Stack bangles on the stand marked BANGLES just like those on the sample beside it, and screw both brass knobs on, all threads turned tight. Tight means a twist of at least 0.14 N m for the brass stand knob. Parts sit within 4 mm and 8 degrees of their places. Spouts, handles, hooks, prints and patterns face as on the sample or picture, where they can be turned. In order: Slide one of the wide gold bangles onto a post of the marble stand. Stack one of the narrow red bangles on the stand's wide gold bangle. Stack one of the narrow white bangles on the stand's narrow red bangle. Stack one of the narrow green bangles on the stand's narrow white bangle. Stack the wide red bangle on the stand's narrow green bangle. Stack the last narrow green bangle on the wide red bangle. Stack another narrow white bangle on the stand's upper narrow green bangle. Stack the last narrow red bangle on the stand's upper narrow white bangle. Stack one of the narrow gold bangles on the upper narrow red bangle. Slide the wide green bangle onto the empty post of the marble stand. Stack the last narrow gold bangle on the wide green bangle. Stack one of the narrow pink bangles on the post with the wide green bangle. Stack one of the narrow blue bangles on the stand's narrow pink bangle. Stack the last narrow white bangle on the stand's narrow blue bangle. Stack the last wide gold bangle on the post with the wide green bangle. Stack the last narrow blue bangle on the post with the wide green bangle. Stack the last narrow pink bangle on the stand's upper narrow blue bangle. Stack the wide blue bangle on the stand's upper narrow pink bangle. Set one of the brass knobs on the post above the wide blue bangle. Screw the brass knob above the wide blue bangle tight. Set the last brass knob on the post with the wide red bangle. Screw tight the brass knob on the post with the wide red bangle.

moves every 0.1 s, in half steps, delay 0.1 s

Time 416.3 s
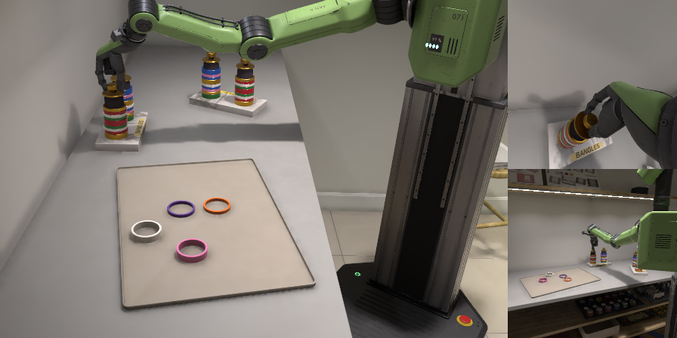C528 R419624588500600500420500560008t505530625i527562625m507544569r490542562e507593599

Ri494484494
Rt512520493
Rt510521493i498482494
Rt503501499i497501500
Rt502498499i498504500
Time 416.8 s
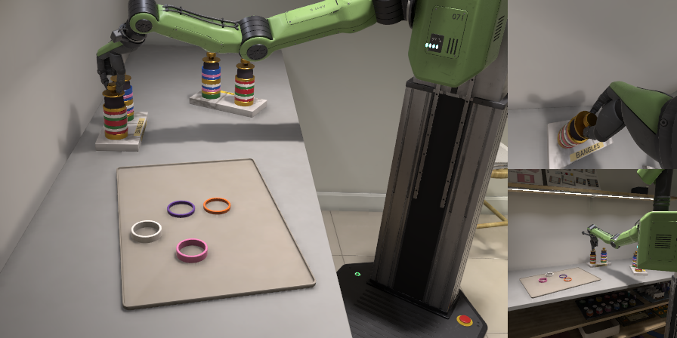C528 R419625588500600500420500560013t515527625i516566625m507544569r490542562e507593599

Rt501497499i499505500
Rt497498500i502503500
Rt490500500i510500500
Rt484505500i515495500
Rt485508500i515492500
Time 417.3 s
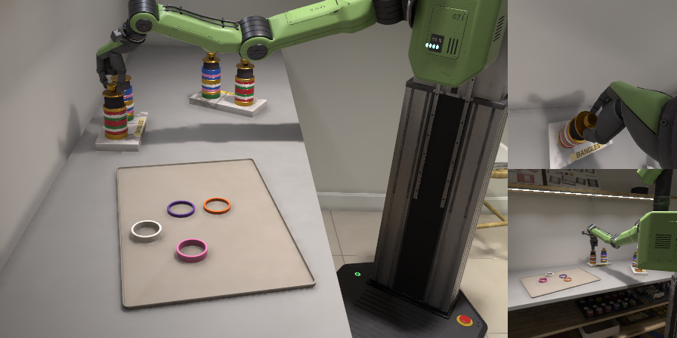C528 R419624587500600500420500560019t512524624i518571625m507544569r490542562e507593599

Rt493509500i507491499
Rt504513500i498488498
Rt512516498i492484495
Rt513517497i491484494
Rt515511498i492488495
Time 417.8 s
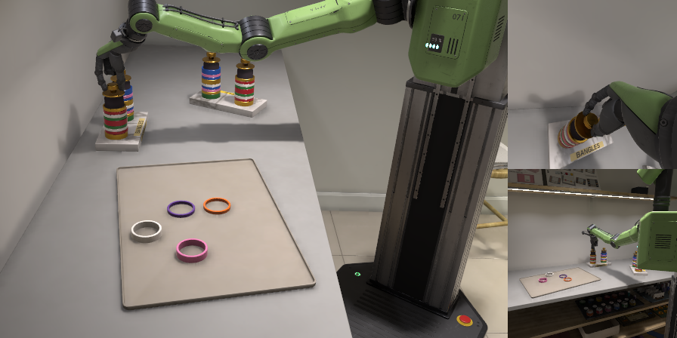C528 R419624587500600500420500560003t500534625i531560625m507544569r490542562e507593599

Rt515511498
Rt516512497i493487494
Rt516514496i493486494
Rt515516495i492486494
Rt516517494i493485494
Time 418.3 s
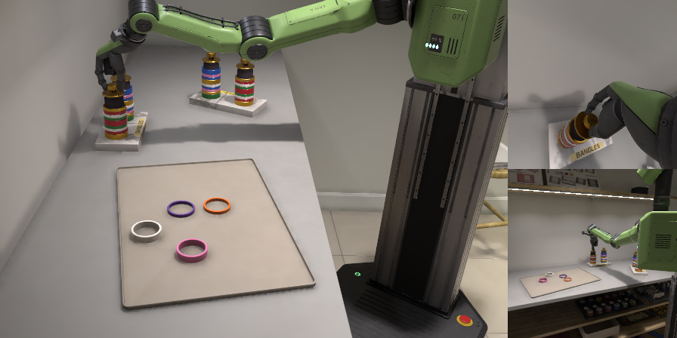C528 R419624588500600500420500559007t504531625i527562625m507544569r490542562e507593599

R502500500500502500500t516518494i494484494
Rt516519494
hold
Rt510514497i499489497
Rt510502499i499500499
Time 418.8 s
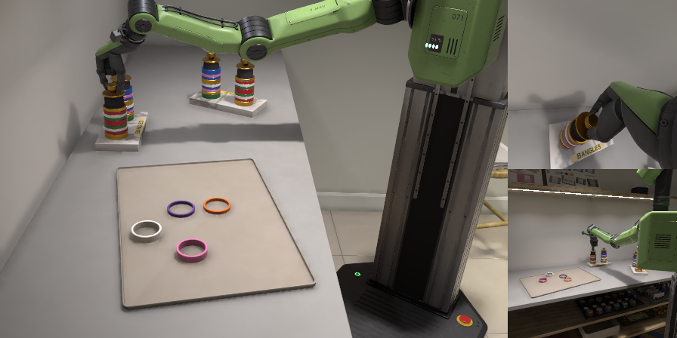C528 R418624587500600500419500559012t507528624i517565625m507544569r490542562e507593599

Rt510496500i498506500
Rt508496500
Rt502498500
hold
Rt499499500i501500500
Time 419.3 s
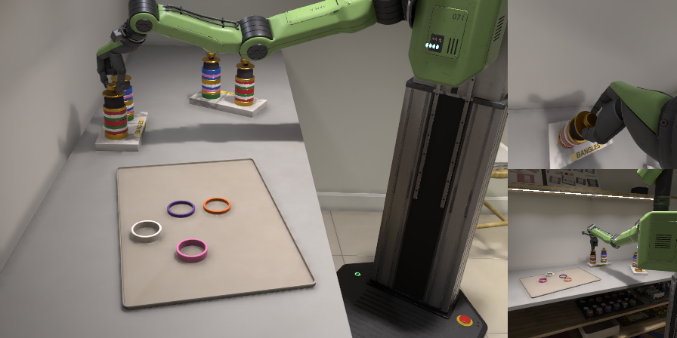C528 R419624587500600500420500560019t517524624i514571625m507544569r490542562e507593599

Rt501500500i500499500
Rt499500500i500499500m500500502r500499502
R500500500t499499500m499499505r500498504
Rm499499504
R500492500m499500502
R500476500500498500500m500500501r500500501
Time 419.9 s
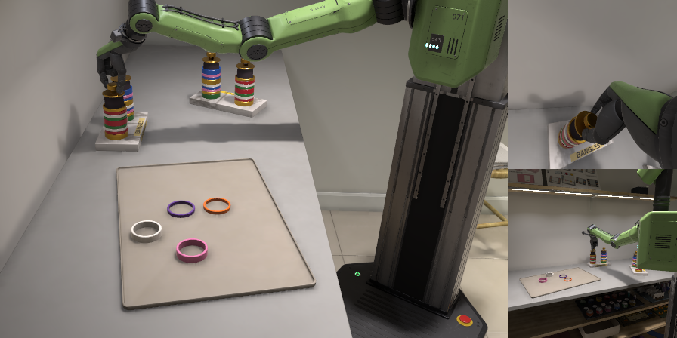C528 R419624588500600500420500560019t516523624i515571625m506543573r490540565e507593599

R501464496500494500500
R502460492500490498500
R499462477500486498500
R500466455499478498500
R501470433499470498500
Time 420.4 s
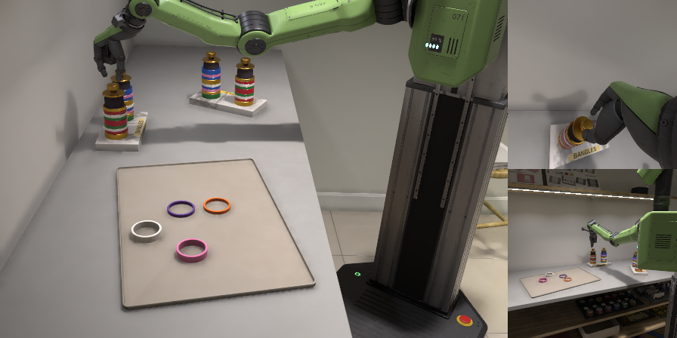C528 R419615584501600500415501552019t516523624i515571625m506543574r490540566e506590598

R502476420498468500500
R503478418498466500500
R505480419500466500500
R507480419500468502500
R506480423500470502500
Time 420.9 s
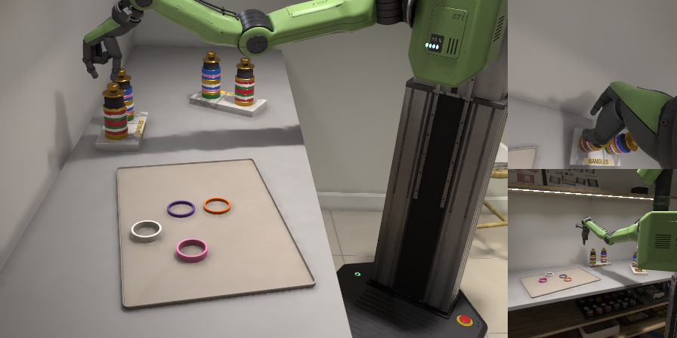C528 R420609563502600500403502523019t516523624i515571625m506543574r490540566e506587587

R504484437500474502500
R502488455500482502500
R502494474500490502500
R500498490
hold
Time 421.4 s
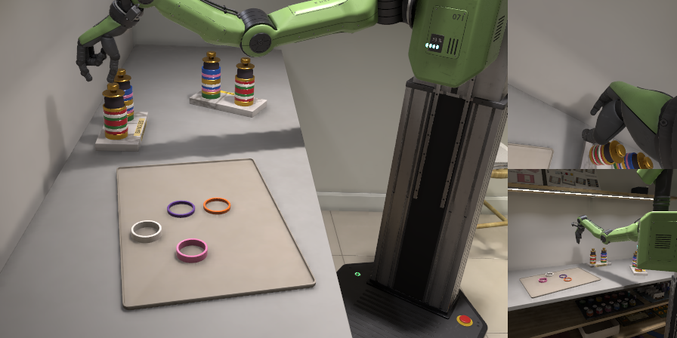C528 R421606550500600500400500506019t516523624i515571625m506543574r490540566e507585579

hold
hold
hold
hold
hold
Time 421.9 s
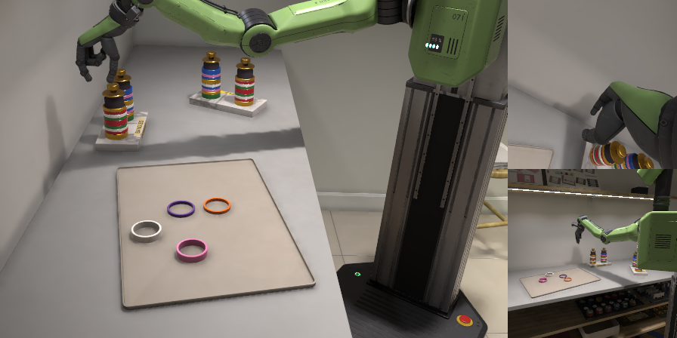C528 R421606550500600500400500506019t516523624i515571625m506543574r490540566e507585579

hold
hold
hold
hold
hold
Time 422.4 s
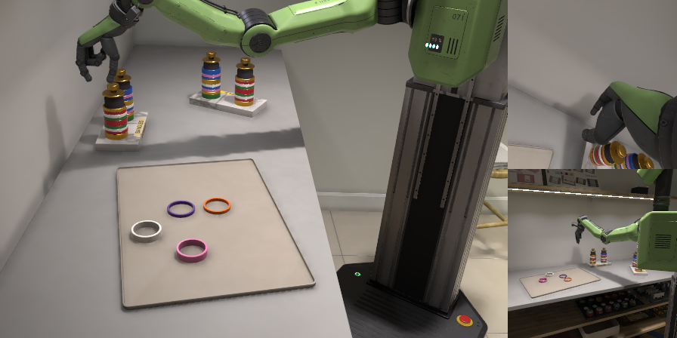C528 R421606550500600500400500506019t516523624i515571625m506543574r490540566e507585579

done
